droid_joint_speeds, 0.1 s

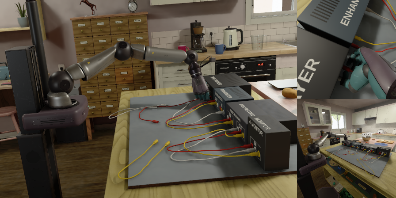R joints -30 73 -49 40 31 66 105, 774 142 41, 32 38 -87, -2 -92 -40, 7, tips 17 31 106, 18 63 108, 6 43 70, -10 41 61, -22 40 55. Torso joints 707. Base. Camera 419 -1499 547, 3 96 -28, 100 -5 -8

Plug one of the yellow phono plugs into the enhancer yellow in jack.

[-0.15, -0.07, -0.27, 0.18, 0.24, 0.05, -0.13, 0.92, 0.000, 0.000, 0.000, 0.000, 0.014, 0.003, 0.000, 0.000, 0.000, 0.000, 0.000, 0.000, 0.000, 0.000, 0.000, -0.005, 0.000, 0.000, 0.00]
